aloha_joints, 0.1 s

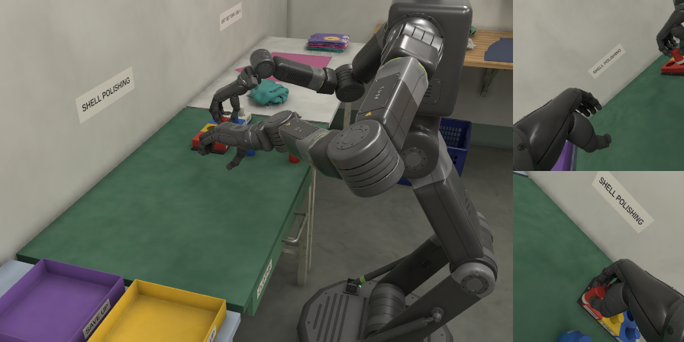R joints 32 15 -32 92 16 -72 21, 552 -102 908, 9 2 -100, 97 22 9, 18, tips 16 30 124, 21 62 125, 4 64 125, -12 58 122, -27 60 109. L joints 22 76 -52 130 -8 -38 80, 425 256 981, 47 -12 -87, -85 22 -49, 51, tips 15 -14 124, 21 -80 126, 4 -79 126, -12 -80 121, -28 -82 109. Torso joints 382. Base. Camera 11 1246 1553, 27 -83 -50, -95 -30 -1
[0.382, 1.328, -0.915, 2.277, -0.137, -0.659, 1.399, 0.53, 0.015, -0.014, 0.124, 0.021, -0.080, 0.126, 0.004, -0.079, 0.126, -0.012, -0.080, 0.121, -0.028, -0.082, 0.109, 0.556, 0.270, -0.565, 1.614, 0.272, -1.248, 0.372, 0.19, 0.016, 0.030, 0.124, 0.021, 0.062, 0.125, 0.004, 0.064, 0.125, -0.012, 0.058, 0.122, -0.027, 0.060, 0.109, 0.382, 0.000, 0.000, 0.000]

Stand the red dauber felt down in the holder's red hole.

[0.381, 1.329, -0.915, 2.276, -0.138, -0.657, 1.401, 0.53, 0.015, -0.013, 0.124, 0.021, -0.080, 0.126, 0.004, -0.080, 0.126, -0.012, -0.081, 0.121, -0.027, -0.082, 0.109, 0.584, 0.285, -0.545, 1.523, 0.301, -1.184, 0.333, 0.03, 0.017, 0.038, 0.122, 0.020, 0.055, 0.124, 0.005, 0.062, 0.124, -0.012, 0.058, 0.122, -0.027, 0.060, 0.109, 0.382, 0.000, 0.000, 0.000]
